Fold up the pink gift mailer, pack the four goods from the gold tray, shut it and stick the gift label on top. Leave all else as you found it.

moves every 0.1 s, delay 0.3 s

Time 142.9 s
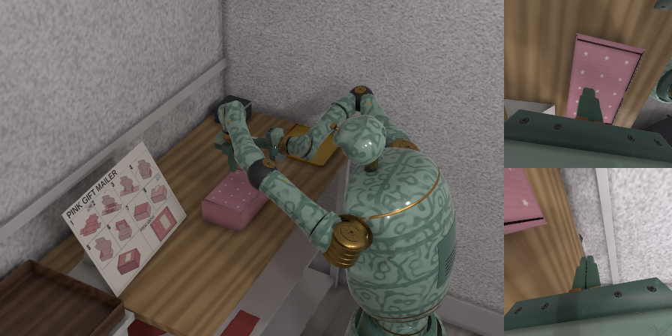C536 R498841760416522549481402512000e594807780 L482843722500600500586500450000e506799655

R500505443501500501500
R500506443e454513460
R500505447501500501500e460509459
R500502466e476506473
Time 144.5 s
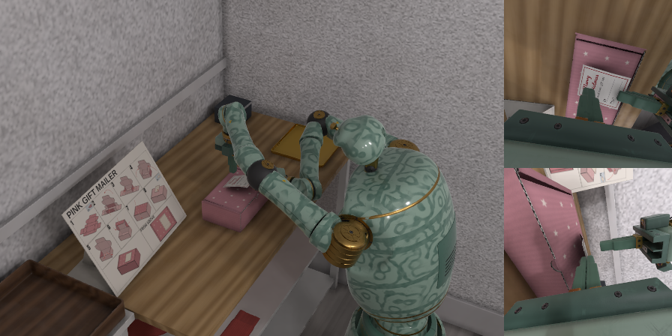C536 R497850715415521549482402511000e558818756 L483846722500600500586500449000e504801654

L500514499
L500508500
R501500500500500500510
R501500500500500500507
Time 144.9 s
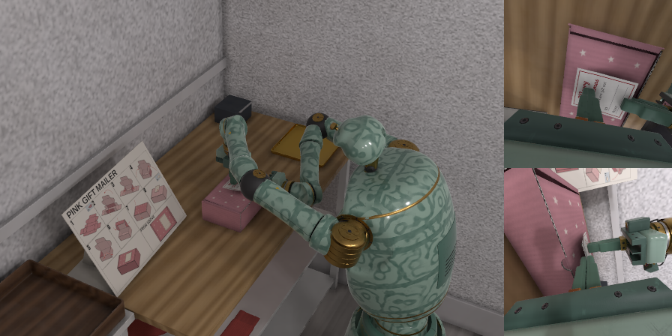C536 R497853714415521548482402511000e558819755 L483857721500600500587500451000e500806651

R500500500
hold
R500500500500500500506
hold
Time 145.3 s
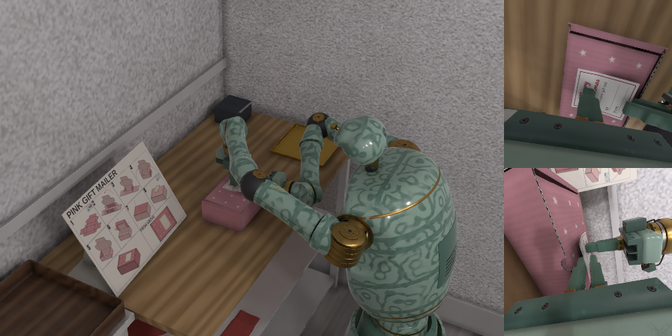C536 R497853714415521548482402511010e558819755 L483857721500600500587500451000e500806651

R501499499
R508496495
R516494492
R519492494e501511501
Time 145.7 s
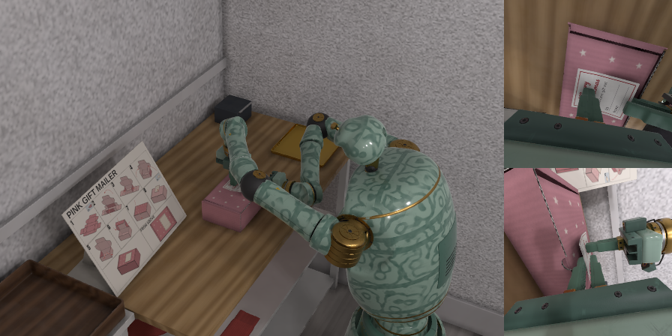C536 R497853714415521548482402511010e558819755 L483857721500600500587500451000e500806651

R518491502500500500514e505505506 L501506500
R512489521e516490520 L502499499
R507487539500501500523e528475532 L504492498
R504483548e538466536 L513490494
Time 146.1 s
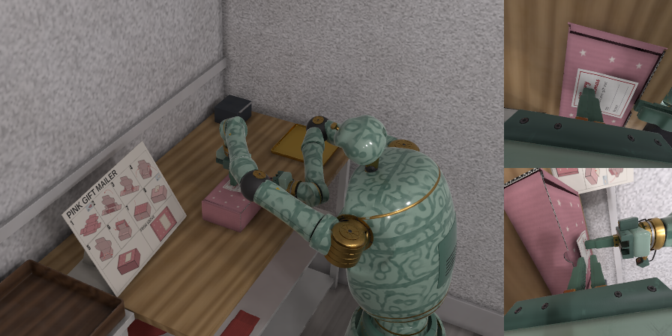C536 R503850712415521548482402511010e558823755 L483857721500600500587500451000e500806651

R503479547500500500518e544467533 L522492488
R501474545e548471530 L523499486
R500470541e548474525 L520504488
R502464536e545475517 L513510493
